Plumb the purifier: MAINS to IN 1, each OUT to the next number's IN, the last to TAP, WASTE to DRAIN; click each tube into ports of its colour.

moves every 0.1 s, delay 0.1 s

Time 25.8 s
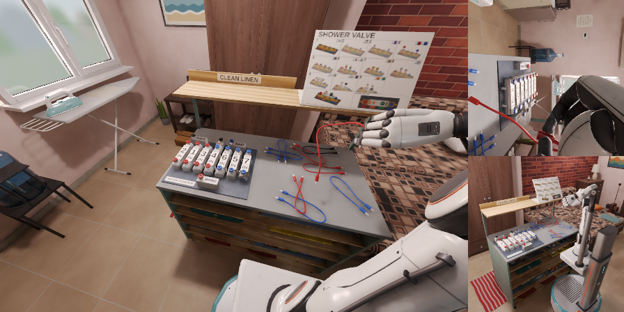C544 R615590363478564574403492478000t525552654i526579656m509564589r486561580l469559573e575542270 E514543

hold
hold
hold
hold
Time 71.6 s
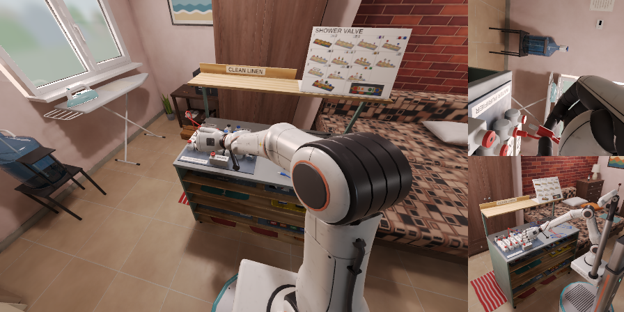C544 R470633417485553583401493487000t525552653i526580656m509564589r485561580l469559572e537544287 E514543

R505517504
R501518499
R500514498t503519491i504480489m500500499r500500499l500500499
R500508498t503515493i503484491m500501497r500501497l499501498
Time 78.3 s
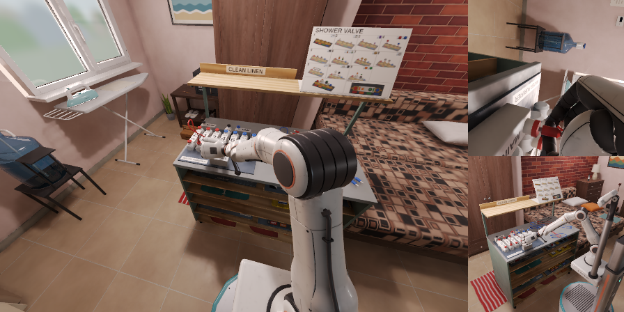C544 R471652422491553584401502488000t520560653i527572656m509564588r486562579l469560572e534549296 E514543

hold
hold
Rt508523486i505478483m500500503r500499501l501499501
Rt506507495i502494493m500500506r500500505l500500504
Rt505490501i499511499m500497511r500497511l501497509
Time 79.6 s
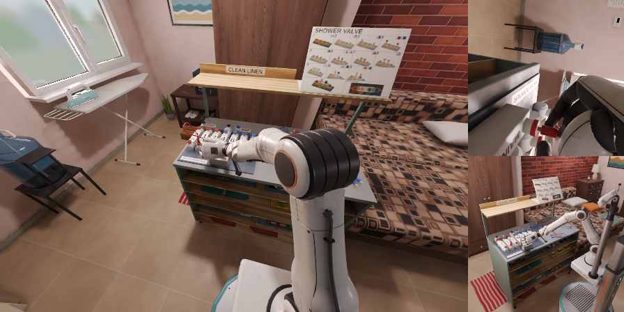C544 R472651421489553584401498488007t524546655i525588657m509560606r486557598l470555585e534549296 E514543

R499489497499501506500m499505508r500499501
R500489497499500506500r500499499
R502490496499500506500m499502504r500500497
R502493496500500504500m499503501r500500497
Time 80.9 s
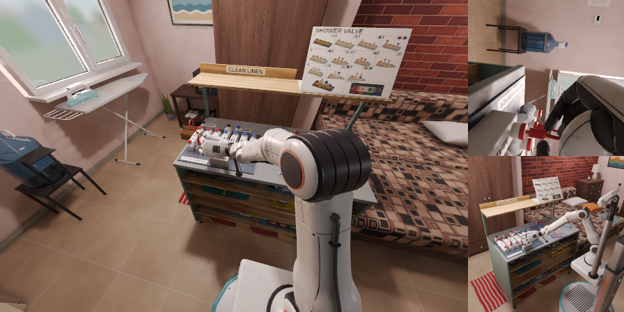C544 R472647419484553584401488488007t524546655i525587656m509563606r486557594l470555585e536547294 E514543

Rm500499499
hold
Rt500504500i500496500
Rt500505500i500495500
hold
Rt500503500i501495500
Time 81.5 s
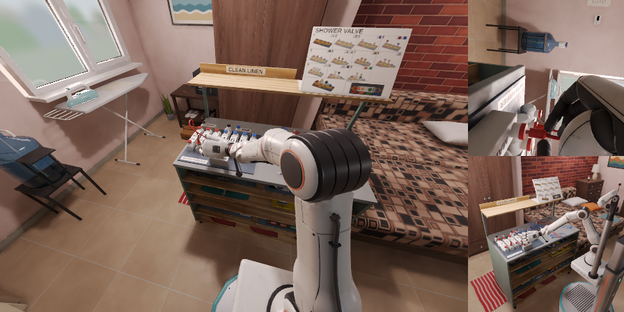C544 R472647419484553584401488488001t524550655i525584657m509562605r486557594l470555585e536547294 E514543

Rt500503500i501495500
Ri500499500
Rt500499499i500498499
Rt500502498i500495498m500500499r500500498l500500499
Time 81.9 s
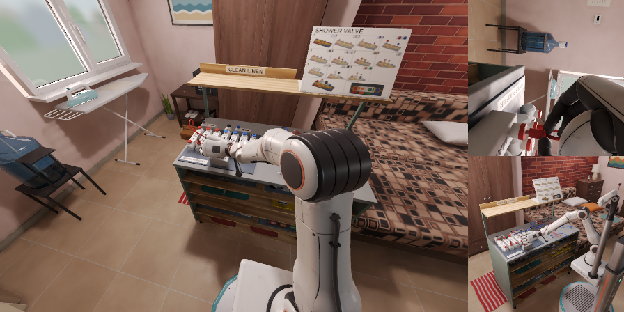C544 R472647419484552584401488488000t524552655i526581657m509562605r486557594l470555585e536547294 E514543

Rt501505498i501493497m500500495r500500496l501500496
Rt501507497i501492496r500500496
Rt501506498m500500495r500500496l501501496
Rm500500496r500500496l501501496
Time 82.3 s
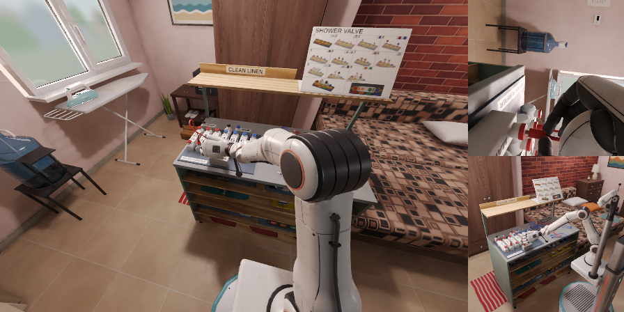C544 R472647419484553584401488488000t524552654i526579657m509562600r486557590l470556581e536547294 E514543

Rm500500496r500500496
Rm500500496r500501496l500501497
Rm500500496r500501496l500501497
R501501498t501510495i502489494m500500496l500501497
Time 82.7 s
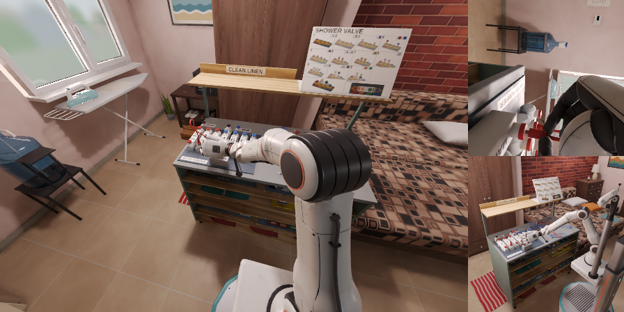C544 R472647419484553583401488488000t524553654i526579656m509562595r486557586l470557577e536547294 E514543

R502503498t503520490i504480488m500501498r499502498l500501498
R502506499t505530483i506472481m500502498r499502498
R502509499i506472481m500502498r499502498l500501498
R501512498t506529482i506472481m500501498r500502498
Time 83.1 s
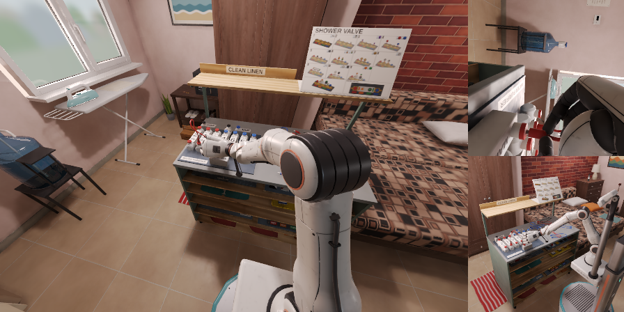C544 R472647419483552584401488488000t523554654i527578655m509563592r486559582l469558574e536548295 E514543

R502513498t506529482m500500498r500502498
R502515498i506472482r500502498
R502513499
R502514499
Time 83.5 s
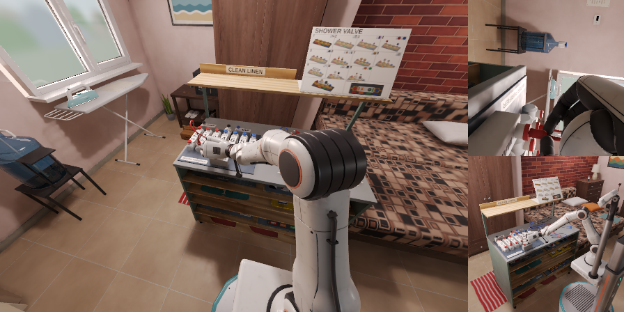C544 R472649419483552584402487488000t522555654i526578655m509564589r486561580l469559573e536548296 E514543

hold
hold
R502508499
R502503499
R502499499
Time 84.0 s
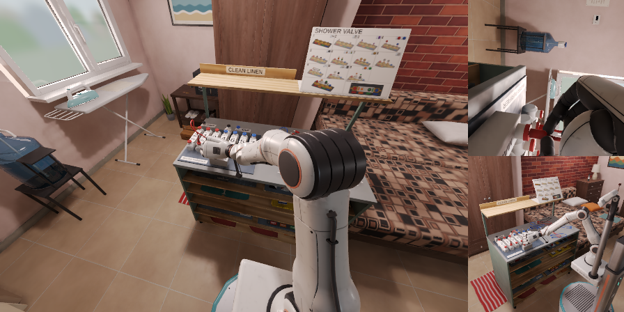C544 R472649419483552584402487488000t522555654i526578655m509564589r486561580l469559573e536548296 E514543

R502496499
R502496499
hold
hold
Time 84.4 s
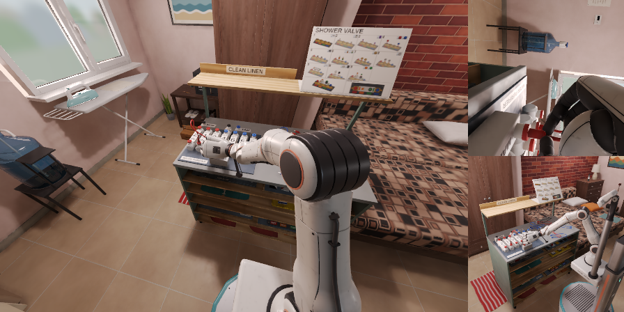C544 R472648418484553583401488488000t522554654i526577655m509564589r486561580l469559573e536548294 E514543

Rt506526484i505475484m500500501r499500500
Rt504511492i502490493m500497505r500497504l501499502
Rt502493499i499508499m500498512r500497510l501497508
Rt502486502i498515501m500498512r500497512l501498507
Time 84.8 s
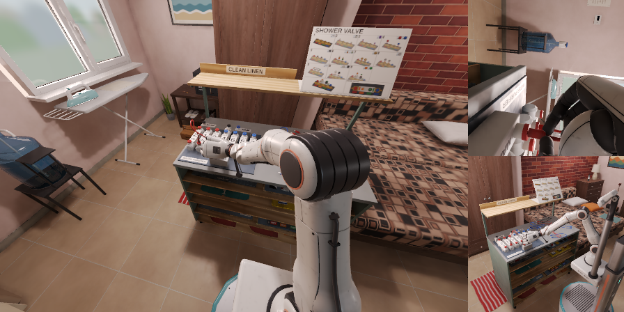C544 R472648418484552584401488488000t524553654i526579654m509561595r486558584l470557576e536548294 E514543

R501497499t501484503i498517502m500501508l500499504
Rt500490501i498510502m500502505r500499504l500500502
Rt500498499i500502500m500501503r500500502l500500502
Ri500499500l500500502
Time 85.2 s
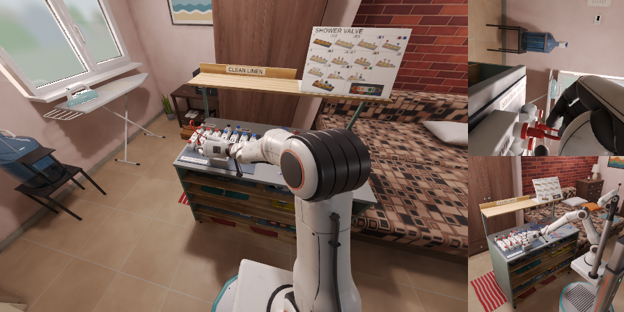C544 R472648418484552584401488488018t524539655i524594657m509562604r486557593l469556581e536548294 E514543

R501496495l500500502
R502492489i500499500l501500502
R499487483l501500502
R492483480501499499500
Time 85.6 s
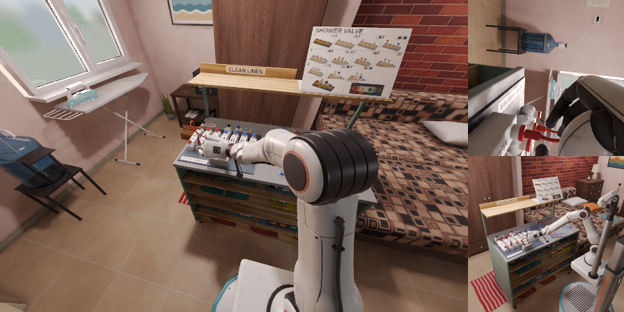C544 R472645414483552584401488488016t524540655i524593656m509562605r486557594l470556584e537545290 E514543

R485481480501498497500l500499501
R481480481501498496500
R483484486
R492492493
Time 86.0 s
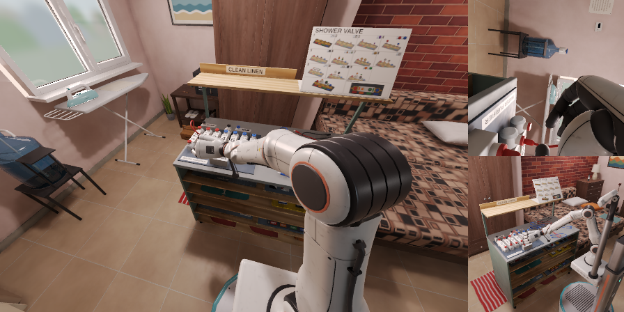C544 R466638408484551584401492486016t525540655i524593656m509562605r486557594l469555584e537542284 E514543

R499498498l501500500
hold
hold
R491497491501499499500
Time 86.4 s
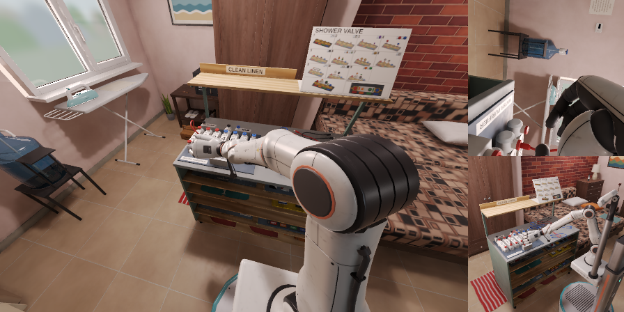C544 R464637407484552584401492486016t525540655i524593656m509562605r486557594l470555584e537542282 E514543

R481497483502498498500
R477503479502497498500
R478511480501497499500
R478518481501497500500
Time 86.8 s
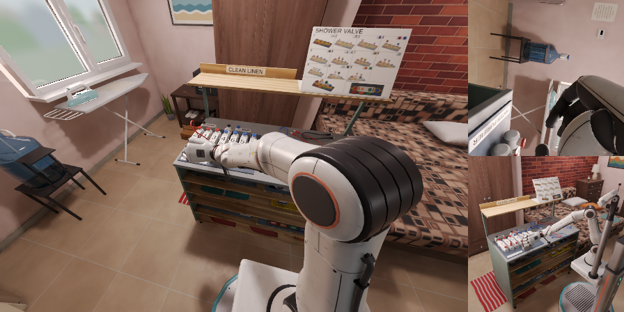C544 R456638401482550585402495483016t525540655i524593656m509562605r486557594l470555584e535541279 E514543

R479520484502497500500
R482518487
R485515489501498500500
R492507493
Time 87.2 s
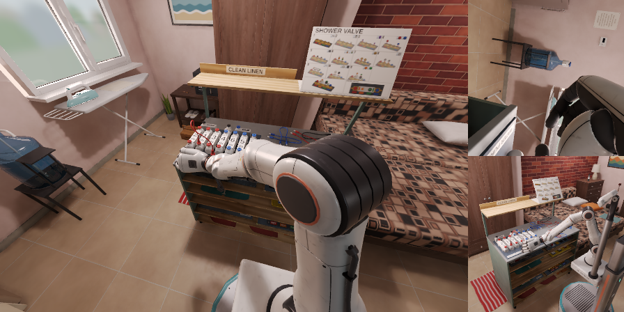C544 R447646394480549585402496479016t525540655i524593656m509562605r486557594l470555584e531543282 E514543

R498502497
hold
hold
hold
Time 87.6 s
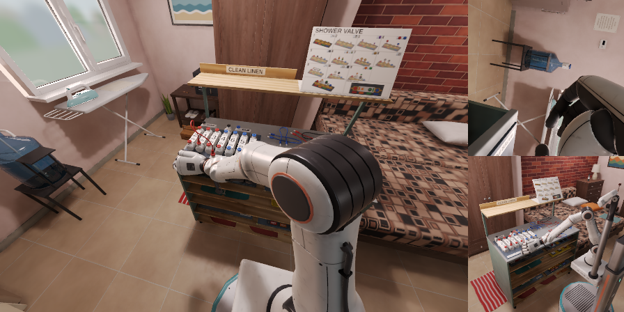C544 R446648393479549585402496478016t525540655i524593656m509562605r486557594l470555584e530543282 E514543

hold
B503503500
B512512500
B523523500
B532532500
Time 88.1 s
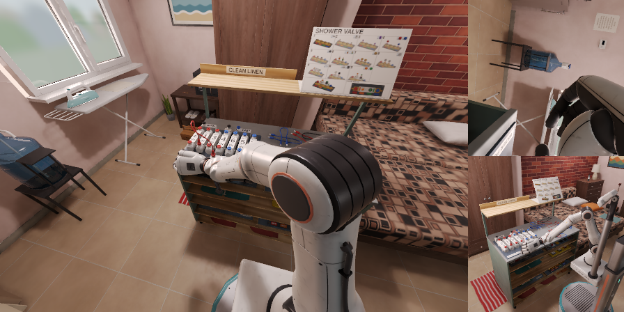C544 R446647394479548585402496478016t525540655i524593656m509562605r486557594l470555584e528543286 E513543

B535534500
B531531501
B522522501
B510510500
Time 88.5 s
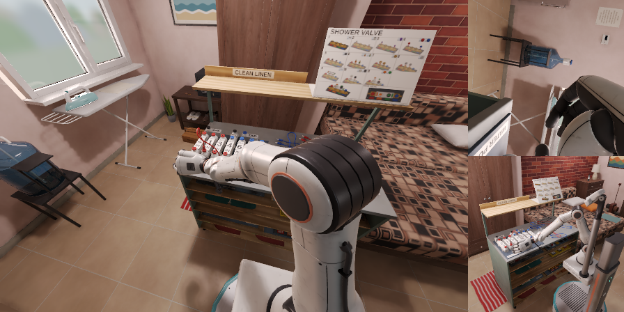C544 R446648393479549585402496478016t525540655i524593656m509562605r486557594l470555584e529543283 E514543

hold
hold
hold
hold
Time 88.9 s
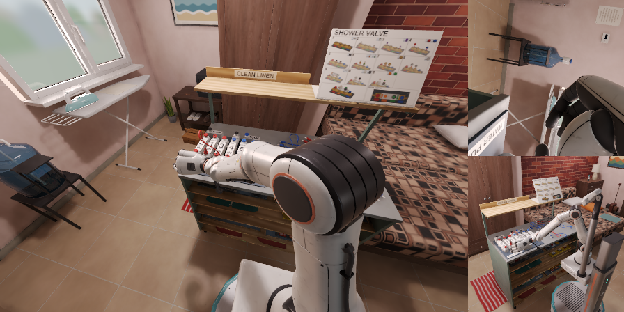C544 R446647393479549585402496478016t525540655i524593656m509562605r486557594l470555584e530543283 E514543

hold
hold
hold
R510499493500498498500
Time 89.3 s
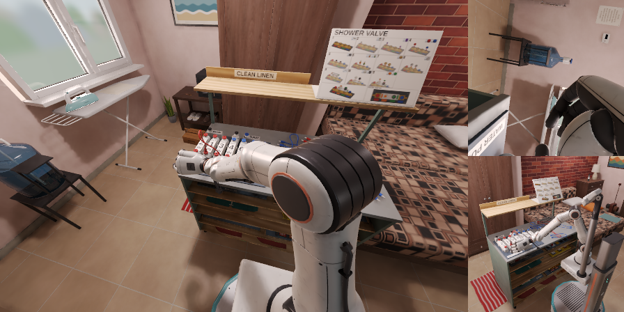C544 R446647393479549585402496478016t525540655i524593656m509562605r486557594l470555584e530543283 E514543

R520498486500495495500
R531497479499492493500
R537497475499490490500
R539497477499489488500
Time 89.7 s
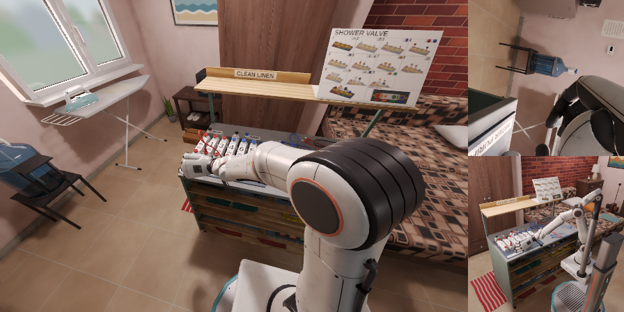C544 R455647387476551583405503470016t525540655i524593656m509562605r486557594l470555584e534541278 E514543

R539497481498488488500
R539498484497488487500
R540499487497487486500
R540498489498487485500
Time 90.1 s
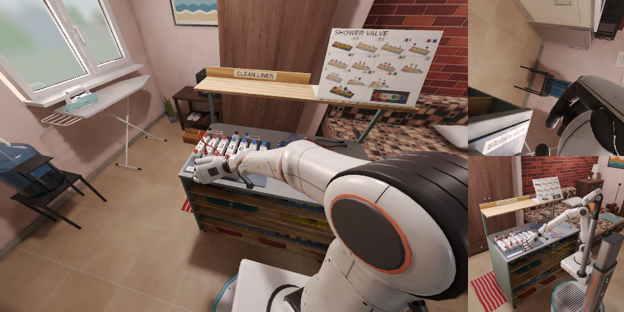C544 R473646378469557576416521450016t525540655i524593656m509562605r486557594l470555584e543537268 E514543

R543498491498485484500
R545498492497484482500
R547499494497484481500
R547498495497483480500
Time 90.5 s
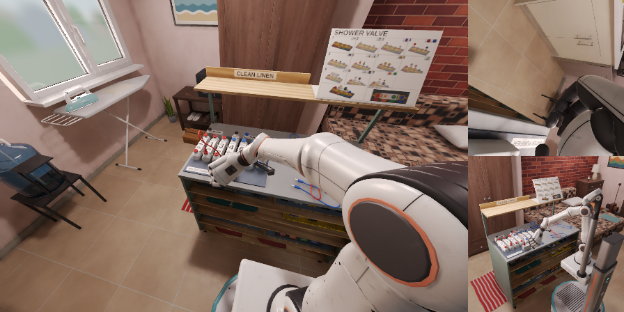C544 R491646374467566567437538432016t525540655i524593656m509562605r486557594l470555584e545537266 E514543

R547498496497482480500
R546498497497482480500
R545498497498483480500
R545498498498483479500
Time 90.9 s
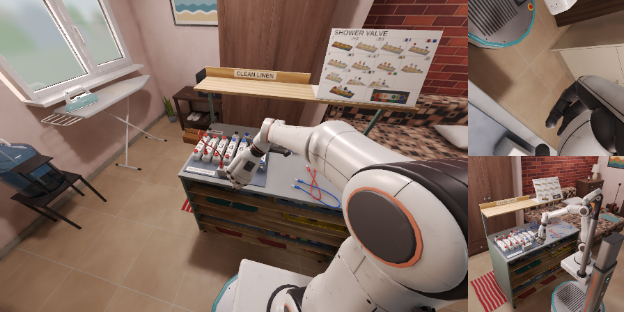C544 R511645371469576557471549418016t525540655i524593656m509562605r486557594l470555584e546537268 E514543

R545498498497482479500
R544498498497482479500
R544498499498482480500
R544499499498482480500
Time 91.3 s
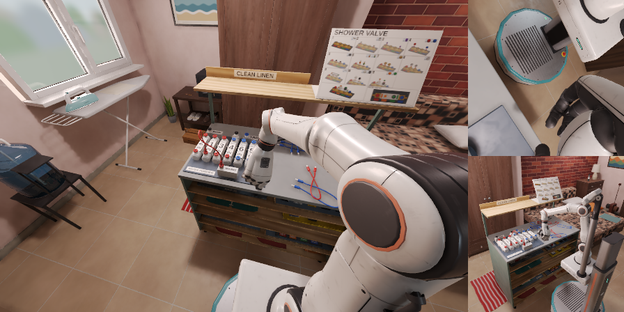C544 R530645370477585547509550414016t525540655i524593656m509562605r486557594l470555584e546538271 E514543

R546499500498482479500
R545498501498483480500
R546497501498483480500
R547498502499483480500
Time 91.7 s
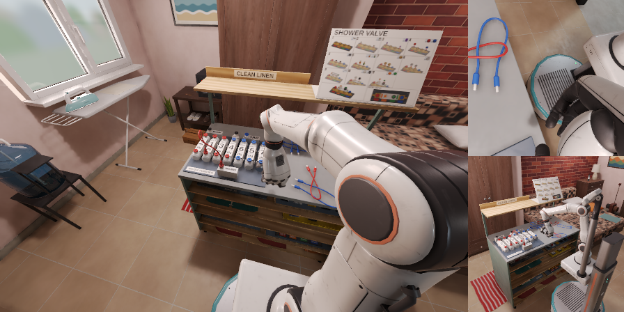C544 R550644370489591540545541421016t525540655i524593656m509562605r486557594l470555584e546538272 E514543

R548498504499483480500
R548498506499483481500
R549497509499483481500
R549498512499484482500
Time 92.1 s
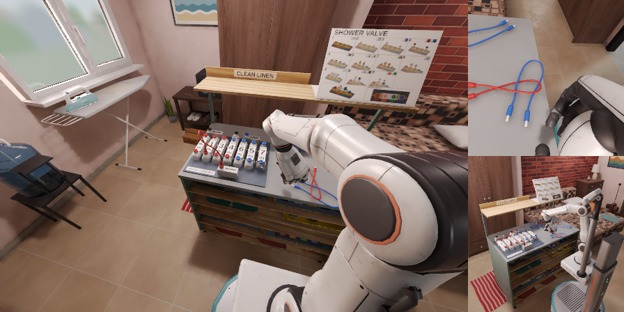C544 R571644373503592538573524436016t525540655i524593656m509562605r486557594l470555584e546538271 E514543

R549498516499486483500
R548499519499487484500
R545501520499488486500
R538505518500491488500
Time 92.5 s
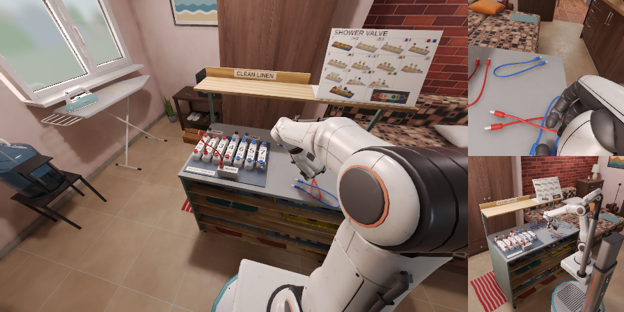C544 R589643380513592538587508451016t525540655i524593656m509562605r486557594l470555584e548539274 E514543

R526511514501494492500
R513517511501497495500
R505514506500499497500
hold
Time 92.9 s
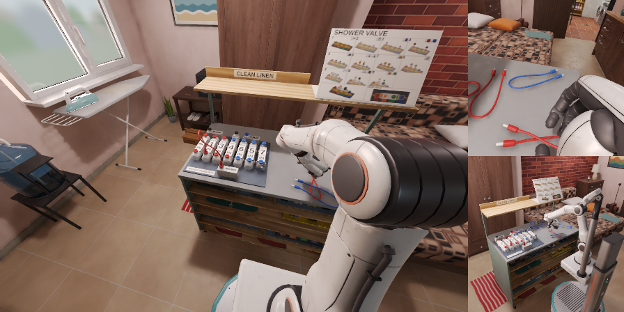C544 R599649386519590539591499459016t525540655i524593656m509562605r486557594l470555584e549541281 E514543

hold
hold
R510501503t500498500i500502500
R521504507t499492500i499507500
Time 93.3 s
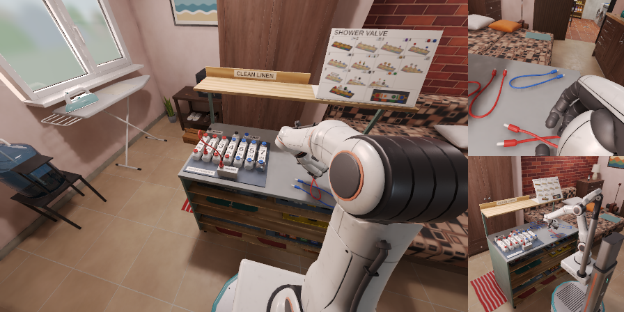C544 R601650387519590539591498459016t525540655i524593656m509562605r486557594l470555584e550541283 E514543

R533507511500502499500t495488508i497512508
R539509514500502498500t495487515i497516518
R541511515500502498500t499488518i499508516
R537512513500502498500i500505509
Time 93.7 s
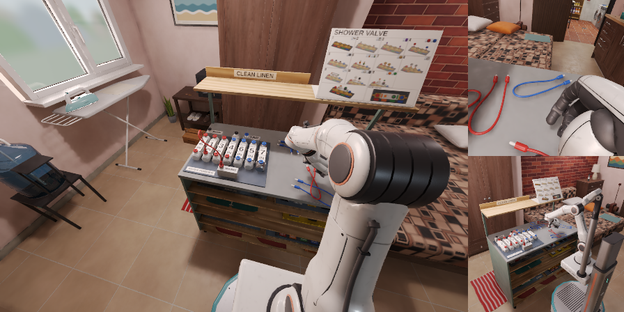C544 R614653392521590538590497457038t520526666i521610671m509562605r486557594l470555584e553544289 E514543

R524515508500502498500t501493506
R512519503t500499501
R503517500t500498500
R501514499t500502499
